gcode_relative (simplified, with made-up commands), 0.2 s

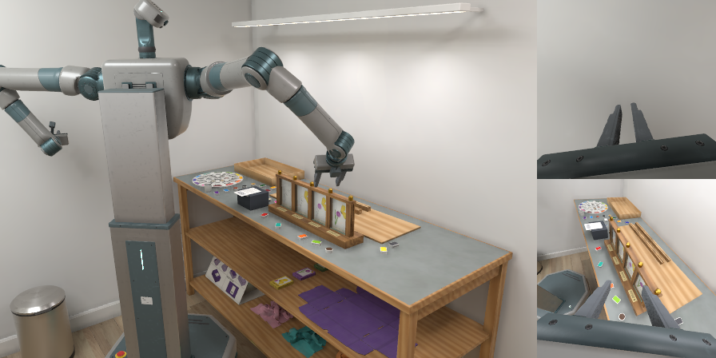R -46 -685 273, 69 17 -71, 25 -97 0, 70. L 359 652 359, 87 50 4, 50 -87 -1, 22. Base. Camera -1623 -721 774, 94 15 -30, 15 -99 -2

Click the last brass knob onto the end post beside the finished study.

T1 G91 G1 X-17.5 Y24.8 Z11.9 A-0.3 B-0.5 C-4.3 S69.7
T2 G91 G1 X0.4 Y-0.2 Z0.0
